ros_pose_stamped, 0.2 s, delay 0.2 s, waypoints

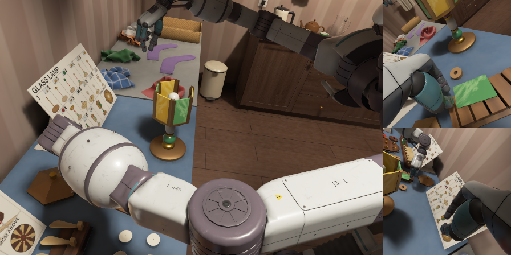R 801 -438 1069, 7 7 -100, 66 75 10, 3, tips 21 41 153, 24 75 155, 9 54 93. L 848 24 823, 0 0 -100, 25 97 0, 4, tips 21 -41 153, 24 -75 155, 9 -54 93. Base. Camera 618 588 1481, -4 -79 -61, -99 -6 14
right_pose: {position: {x: 0.8012, y: -0.4385, z: 1.0691}, orientation: {x: 0.352, y: 0.935, z: 0.045, w: 0.019}}
right_gripper: {position: 0.0032}
right_thumb: {thumb_x: 0.0209, thumb_y: 0.0411, thumb_z: 0.1530}
right_index: {index_x: 0.0238, index_y: 0.0754, index_z: 0.1550}
right_middle: {middle_x: 0.0087, middle_y: 0.0540, middle_z: 0.0927}
left_pose: {position: {x: 0.8480, y: 0.0238, z: 0.8235}, orientation: {x: 0.126, y: 0.992, z: -0.002, w: 0.002}}
left_gripper: {position: 0.0037}
left_thumb: {thumb_x: 0.0211, thumb_y: -0.0407, thumb_z: 0.1533}
left_index: {index_x: 0.0237, index_y: -0.0754, index_z: 0.1550}
left_middle: {middle_x: 0.0087, middle_y: -0.0541, middle_z: 0.0927}
base: {forward: 0.0000, left: 0.0000, turn_left: 0.000}

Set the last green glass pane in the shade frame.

right_pose: {position: {x: 0.8010, y: -0.4383, z: 1.0694}, orientation: {x: 0.359, y: 0.932, z: 0.045, w: 0.016}}
right_gripper: {position: 0.0040}
right_thumb: {thumb_x: 0.0209, thumb_y: 0.0409, thumb_z: 0.1530}
right_index: {index_x: 0.0235, index_y: 0.0758, index_z: 0.1551}
right_middle: {middle_x: 0.0087, middle_y: 0.0540, middle_z: 0.0928}
left_pose: {position: {x: 0.8529, y: 0.0208, z: 0.8157}, orientation: {x: 0.182, y: 0.983, z: 0.007, w: 0.003}}
left_gripper: {position: 0.0036}
left_thumb: {thumb_x: 0.0211, thumb_y: -0.0408, thumb_z: 0.1533}
left_index: {index_x: 0.0235, index_y: -0.0754, index_z: 0.1550}
left_middle: {middle_x: 0.0087, middle_y: -0.0540, middle_z: 0.0921}
base: {forward: -0.0003, left: -0.0005, turn_left: 0.000}
